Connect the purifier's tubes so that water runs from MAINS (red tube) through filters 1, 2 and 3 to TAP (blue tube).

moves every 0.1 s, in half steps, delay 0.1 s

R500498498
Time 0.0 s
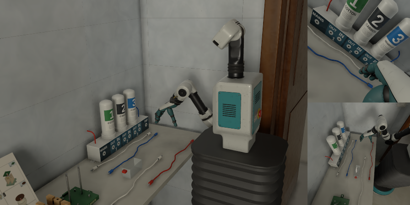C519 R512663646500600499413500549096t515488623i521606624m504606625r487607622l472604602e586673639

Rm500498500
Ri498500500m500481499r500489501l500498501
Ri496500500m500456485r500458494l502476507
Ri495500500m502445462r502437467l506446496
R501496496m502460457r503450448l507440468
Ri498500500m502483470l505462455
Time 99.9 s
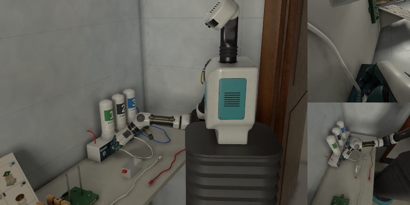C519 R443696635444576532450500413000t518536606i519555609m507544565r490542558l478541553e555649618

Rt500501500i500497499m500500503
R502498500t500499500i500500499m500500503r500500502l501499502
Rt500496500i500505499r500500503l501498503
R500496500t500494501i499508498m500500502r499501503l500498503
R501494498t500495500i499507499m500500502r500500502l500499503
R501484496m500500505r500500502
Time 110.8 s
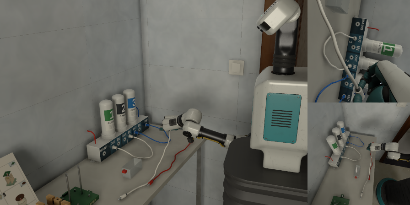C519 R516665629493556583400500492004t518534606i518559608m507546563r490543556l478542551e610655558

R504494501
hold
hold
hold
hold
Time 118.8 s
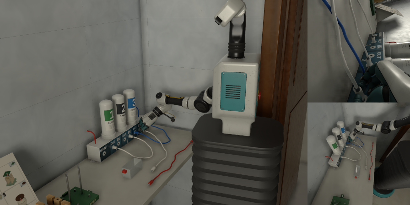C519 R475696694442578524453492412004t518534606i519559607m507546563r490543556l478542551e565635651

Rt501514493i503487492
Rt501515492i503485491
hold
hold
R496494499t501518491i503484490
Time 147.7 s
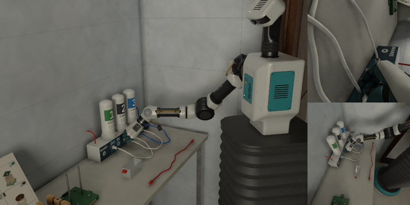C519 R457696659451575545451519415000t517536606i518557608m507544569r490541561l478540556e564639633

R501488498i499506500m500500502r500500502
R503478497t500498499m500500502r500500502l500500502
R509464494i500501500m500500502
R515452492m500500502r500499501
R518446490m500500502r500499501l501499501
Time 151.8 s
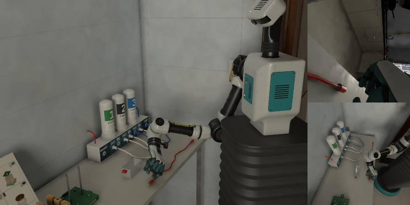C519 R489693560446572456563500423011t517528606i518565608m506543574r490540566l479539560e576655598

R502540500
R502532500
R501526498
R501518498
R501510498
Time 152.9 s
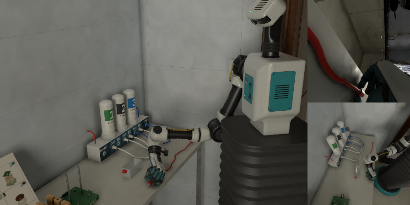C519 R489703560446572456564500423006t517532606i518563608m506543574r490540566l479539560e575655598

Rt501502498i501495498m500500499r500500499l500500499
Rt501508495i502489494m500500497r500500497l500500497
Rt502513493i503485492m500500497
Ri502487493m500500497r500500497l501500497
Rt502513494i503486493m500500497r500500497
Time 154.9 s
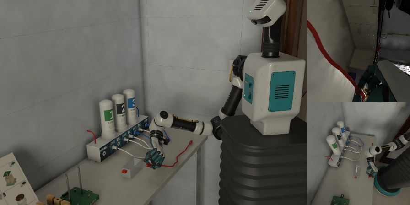C519 R488680564436559451562501421003t518534606i519559608m506545562r490543556l478542551e579655606

R448478602495520505500t502512494i502488492
R444494605499522502500t502514493i503486492
R444502603500522500500t501509496i502490494
R439500598500526500500t500505498i500493496
R431500592502532500500
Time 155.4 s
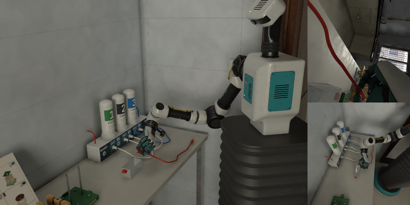C519 R475677588427556460548500412003t519534606i519559608m506545562r490543556l478542551e576649626

R425500577502538500500
R425498556502540500500t500507497
R424496542502542500500t501508496i502491495
R426496534501542498500t500510495i502490494
R431496530501542498500t500511495i502488493
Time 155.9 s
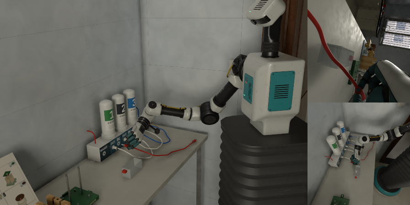C519 R457677605419557484520500402003t519534606i519559608m506545562r490543556l478542551e569644629

R438496525500542498500t501513494i503487492
R451498518500542500500t501514493i503486491
R461496511501542498500
R474496504501542498500t501516493i503484491
R484494500500542498500
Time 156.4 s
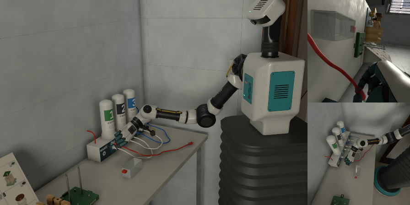C519 R444677612420559511487500401002t518535606i519559608m506545562r490543556l478542551e563644621

R489500496500542498500
R489502496500540498500
R487514499499536494500
R486532501496532491500
R486548503494522485500t502513493i502485490
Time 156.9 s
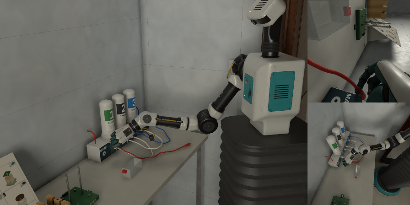C519 R441679613429562534457500410002t518535606i520559608m506545562r490543556l478542551e563648610

R487560505492512483500t502508496i501489493
R485556508492504483500t501506497i501491494
R484550510492500485500i502492495
R482534510493500487500t501508496i502491494
R484520510494500491500t501510495i502489493
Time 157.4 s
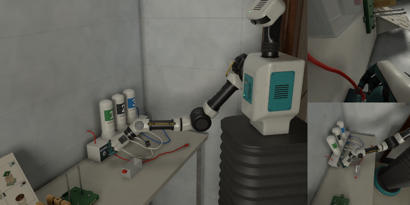C519 R437693615440572535450500413003t518534606i519559608m506545562r490543556l478542551e554643606

R487510505496500493500t501509496i501490494
R494502501t501507497i501492495
Ri501493496
Rt500507498
hold
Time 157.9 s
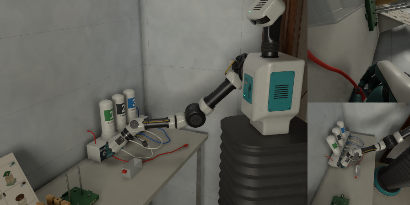C519 R435696616443575533450500413003t519534606i518559608m506545562r490543556l478542551e548637607

hold
hold
R503496497
hold
hold
R504494499
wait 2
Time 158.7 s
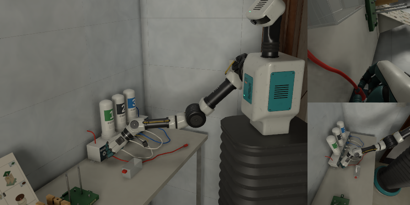C519 R435696616443575533450500413003t518534607i518559608m506545562r490543556l478542551e548638607

R500500498497498497500
R496504499497498495500
R490502502497498495500
R491500504
R491496504
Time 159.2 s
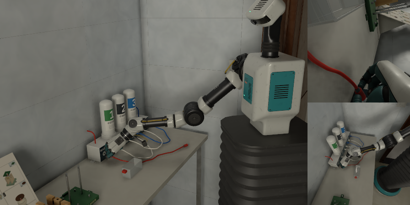C519 R434697616445577531451500413003t518534607i518559608m506545562r490543556l478542551e545635607

R493496504
R495492503
R497492503
R498490500
R498490500
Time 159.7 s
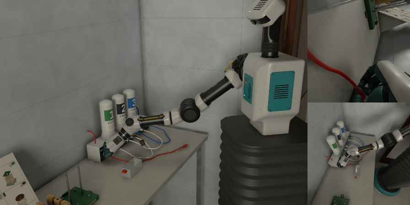C519 R432697618445578531451500413003t518534607i518559608m506545562r490543556l478542551e541631607

Rt501509496i502491495
R498490500t500511495i502489494
Rt501512494i503488493
Rt501514493i503486492
Rt500515492i502485490
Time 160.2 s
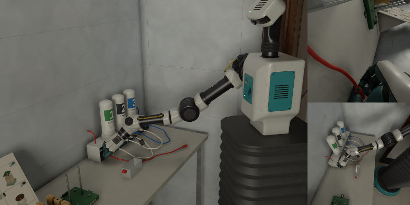C519 R431696618445578531451500413003t519534606i519558608m506545562r490543556l478542551e540630607

Rt500516492
hold
R500492502t501519489i503482487
R499490504t501520489
R495488505t501520488
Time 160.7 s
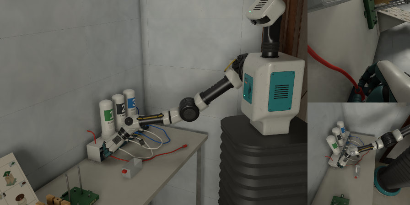C519 R431696618445578531451500413003t519534606i519558608m506545562r490543556l478542551e540630607

R494488508
R490488509
R488488511
R488486511
hold
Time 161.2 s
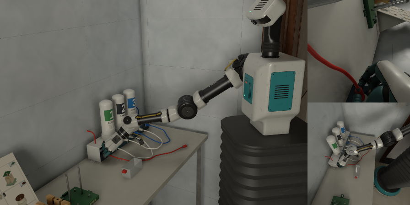C519 R430696618445578530452500413002t519534606i519558608m506545562r490543556l478542551e537626607

hold
hold
R499488504t500510495i501489494
R502490501t499500500i500499500
Rt500498500i501502500
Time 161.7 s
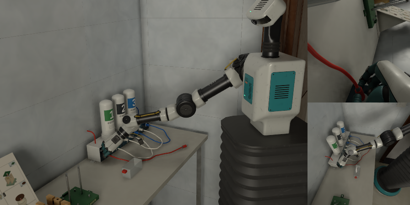C519 R430696619445578530452500412003t519534606i519558608m506545562r490543556l478542551e537625607

Rt500495501i500504500
R504492499t500496501i500503500
R507494496t500498500
R522498487500502502500t499500500i500502500m500499504r500498504l500499503
R533498482501502504500i499501500m500498507
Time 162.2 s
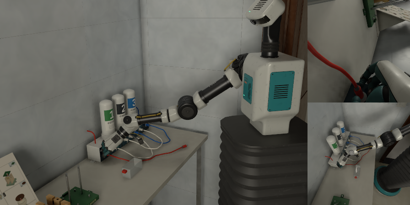C519 R430695619445578531451500413009t519530607i519562608m506545562r490543556l478542551e539628607

R531500485t499500500m500499508r500498507l501498506
R517494492t499500500m500500506
Rm500500505r500500504l500500503
Rr500500502l500500502
Rr500500502l500500502
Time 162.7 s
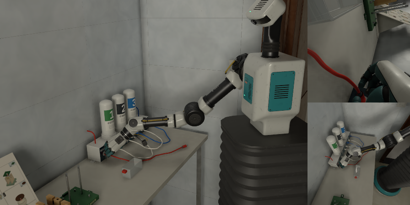C519 R434695617444577532451500413009t518530606i518564608m506544572r490541563l479540557e546636607

Rt500505500i501495500r500500502
hold
Ri501494500
Rt500502500i500497500
hold
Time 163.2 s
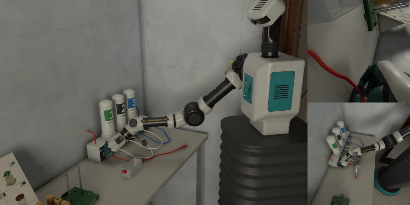C519 R434696617444577531451500413002t518534607i519559608m506543574r490541566l478540559e546636607

Rt500502500
Rt500499499i500497499
Rt500504497i501492496m500500498r500500498l501500498
Rt500501499i500498499m500500501r500499500l501500500
R502496500t500505498i501495497m500500498r500500498l500500499
Rt501508497i502493496m500500497r500500497l500500498
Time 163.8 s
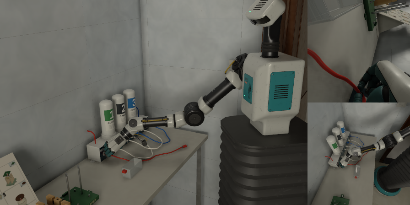C519 R434696617444577531451500413000t518535606i519555608m506543573r490540565l479540558e546636607

Rt500507497i501494496
R500496500t501505498i501494497m500500497r500500497l501501498
R498496500t500504498i500495497m500500497r500500497l501501498
R496494501i501496498m500500497l500501498
R493492504t500503499m500500497r500500497l500500498
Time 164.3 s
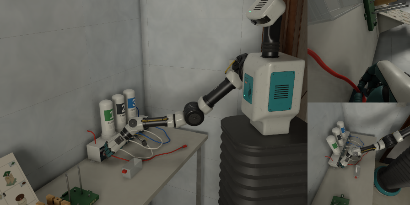C519 R434696617444577531451500413000t518536606i519556608m506543569r490540561l479540555e546636607

R489490507m500500497r500501498l500500498
R486488509m500501498
R484486510r500502499
R480484513
R479482515503502503500t499505498i500495498l500501499
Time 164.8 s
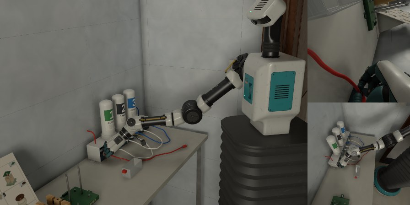C519 R433696617445577531451500413000t519536606i519556607m506544565r490541558l479541553e543633607

R477482518t499506498i500494498m500501499r499501499
Rt499508497i501493497l500501499
R477484518t499509496i501491496m500500499r500500499
Rm500500499r500500499l500500499
Ri501491497
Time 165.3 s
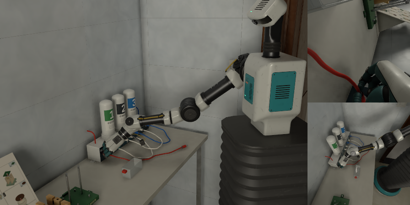C519 R432696617445577531451500413000t520536605i519555606m506545564r490543557l478542552e540630607

R485482516t499512495i502490496
hold
hold
Rt498511495
hold
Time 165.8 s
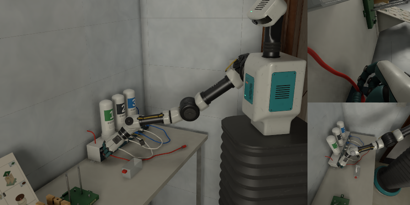C519 R431695618445577531451500413000t521536605i521555606m506545563r490543556l478542551e540629607

hold
R492488510t497510496
R499492504i499491497
R504496501t497509496
R508496500
R508496500t499507496i501492496
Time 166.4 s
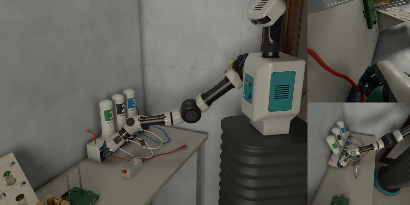C519 R432696618444576532450500413000t519537606i519556608m506545563r490543556l478542551e542632607

R508496498t499505497i501494497
R507496496t499504498i500495497
Rt500502499i500496498
Rt500502499m500499502r500500501l501499501
Rt500501500i501497499m500499503r500499503l501499502
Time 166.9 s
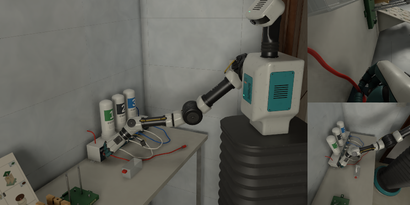C519 R432696618444576532450500413000t518537606i519556608m506545563r490543556l478542551e544634607

Rm500499504r500499504l501499503
Rt500500499i500498499m500500503r500499502
R502496500t500498500i499502499m500500505r500499503l500499504
Rt500495501i499506499m500500506r500499505l500499504
Rt500494501i499507499m500500505l500500503
